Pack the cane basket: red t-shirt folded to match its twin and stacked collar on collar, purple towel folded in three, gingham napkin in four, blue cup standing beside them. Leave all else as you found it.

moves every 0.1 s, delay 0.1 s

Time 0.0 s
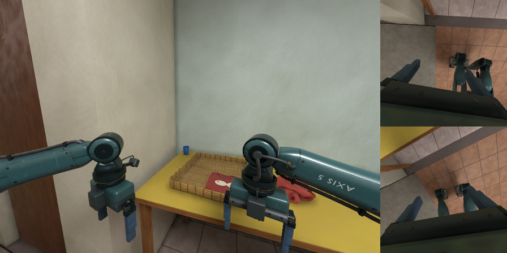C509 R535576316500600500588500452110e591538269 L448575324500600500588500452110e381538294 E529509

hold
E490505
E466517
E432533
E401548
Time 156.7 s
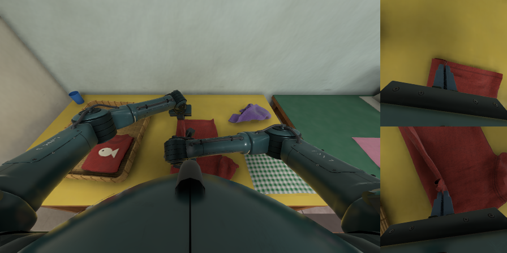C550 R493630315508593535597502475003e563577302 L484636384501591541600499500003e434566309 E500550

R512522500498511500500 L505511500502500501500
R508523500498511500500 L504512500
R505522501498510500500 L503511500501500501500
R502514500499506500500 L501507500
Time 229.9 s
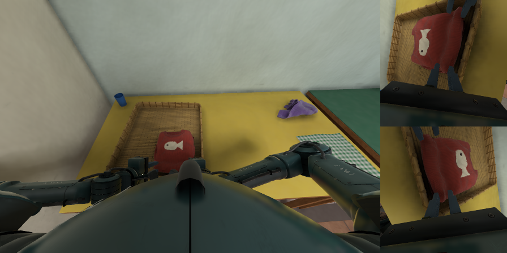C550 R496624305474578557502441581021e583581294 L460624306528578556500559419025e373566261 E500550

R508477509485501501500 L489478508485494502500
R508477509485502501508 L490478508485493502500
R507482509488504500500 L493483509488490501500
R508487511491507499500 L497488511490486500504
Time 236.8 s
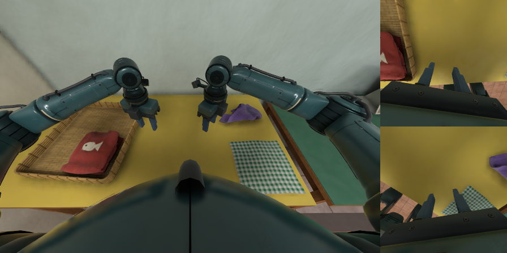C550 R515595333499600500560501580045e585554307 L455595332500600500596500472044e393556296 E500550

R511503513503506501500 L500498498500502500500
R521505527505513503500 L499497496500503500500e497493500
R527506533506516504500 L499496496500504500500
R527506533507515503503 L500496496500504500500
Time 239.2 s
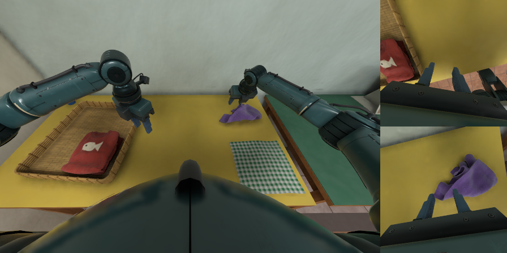C550 R556613387497592538600500507044e594560300 L454588325500600500587500451044e388549294 E500550

R474534491498492500500
R475532492498492500500
R484520495498495500500
R495506498
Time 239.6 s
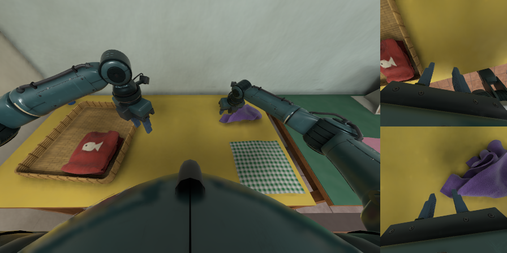C550 R545627383494594534598500519039e587567301 L454588325500600500587500451044e388549294 E500550

hold
R501500500
R500502501
R499510502500499500500
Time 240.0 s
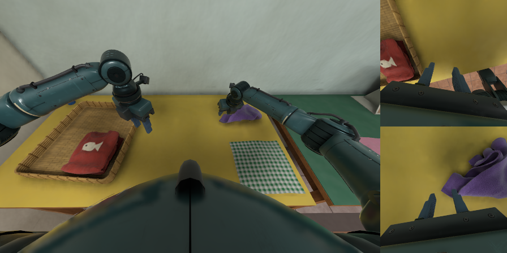C550 R545628383493594534598500519039e587567301 L454588325500600500587500450044e388549294 E500550

R499519504500498500500
R499524505500498500500
R499524505
R499524505500499500500
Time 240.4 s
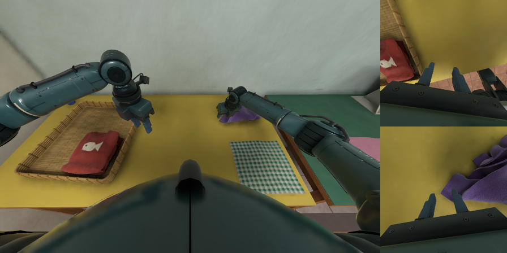C550 R544636385493594534598500521039e583569301 L454588325500600500587500451044e388549294 E500550

R499522504500498500500
R500514503
hold
hold
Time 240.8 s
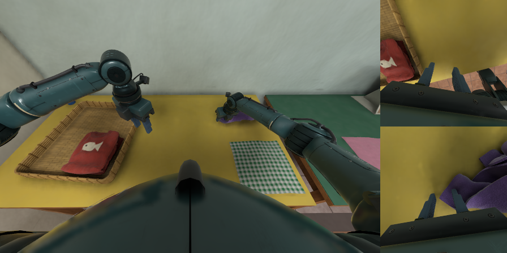C550 R544643386492594533597500523039e578572301 L454588325500600500587500450044e388549294 E500550

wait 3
R500501500
R499502500
R499503500
R500503500500500500493
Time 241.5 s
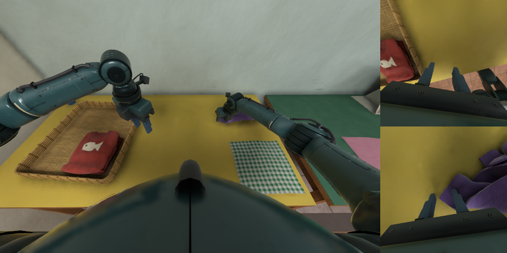C550 R544644386492594533597500523039e578572302 L454588325500600500587500451044e388549294 E500550

hold
R500502500
hold
R500503499
hold
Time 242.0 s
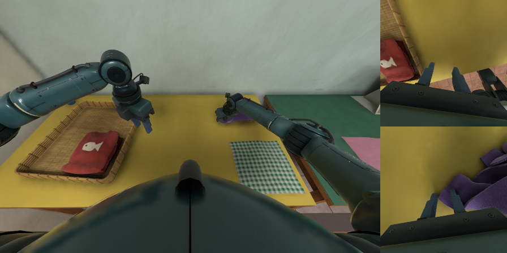C550 R544644386492594534597500523033e578573302 L454588325500600500587500451044e388549294 E500550

R500503500500500500497
R500503500499500500490
hold
R499504499500500501509
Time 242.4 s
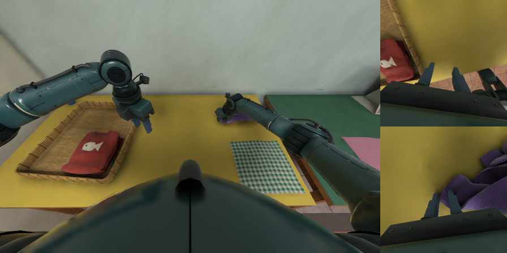C550 R544644387493594534597499523023e577573302 L454588325500600500587500451044e388549294 E500550

hold
R500503499
R500503499499500500500
hold
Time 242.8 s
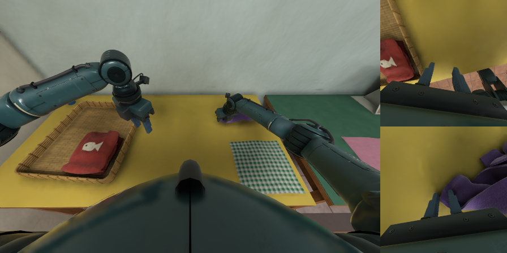C550 R544644387492594534597500523023e578573302 L454588325500600500587500451044e388549294 E500550

hold
hold
R502504499499500500493
hold
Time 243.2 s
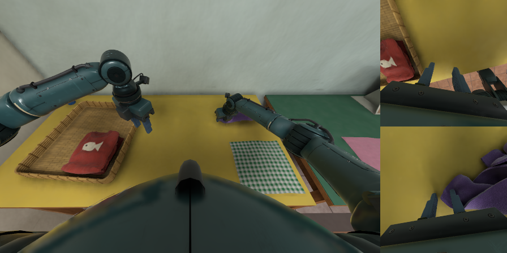C550 R544644387492594534597500523031e577573302 L454588325500600500587500451044e388549294 E500550

R500503499
R499504499500500500497
hold
hold
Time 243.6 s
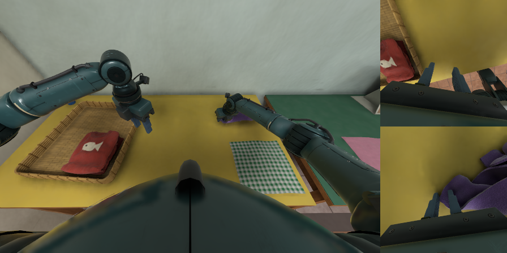C550 R544644387493594534597499524022e577573302 L454588325500600500587500451044e388549294 E500550

R500504499499501501494
hold
hold
hold
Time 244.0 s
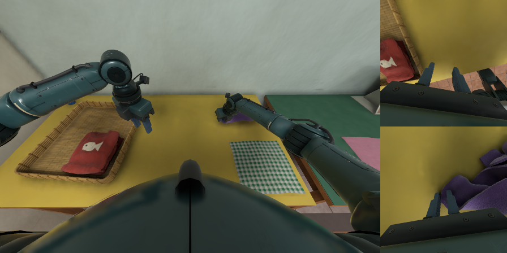C550 R544644387493594534597499523016e577573302 L454588325500600500587500451044e388549294 E500550

R500503499499500500493
hold
R499504499499499501497
hold
